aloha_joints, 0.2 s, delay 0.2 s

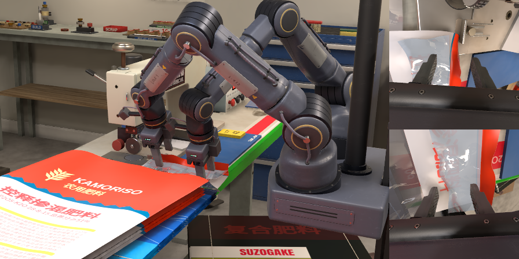R joints -65 68 -15 81 -10 68 62, 335 131 26, 0 -37 -93, -1 -93 37, 52. L joints 13 43 23 99 -14 41 15, 484 85 44, 0 -44 -90, 0 -90 44, 56. Torso joints 429. Base. Camera -225 1556 586, 37 -89 -28, -92 -39 2
[0.219, 0.752, 0.393, 1.722, -0.248, 0.715, 0.264, 0.51, -1.126, 1.181, -0.254, 1.409, -0.177, 1.180, 1.077, 0.48, 0.429, 0.000, 0.000, 0.000]

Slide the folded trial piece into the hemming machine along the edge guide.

[0.225, 0.759, 0.396, 1.721, -0.246, 0.711, 0.257, 0.52, -1.106, 1.058, -0.251, 1.488, -0.174, 1.159, 1.037, 0.69, 0.428, 0.000, 0.000, 0.000]
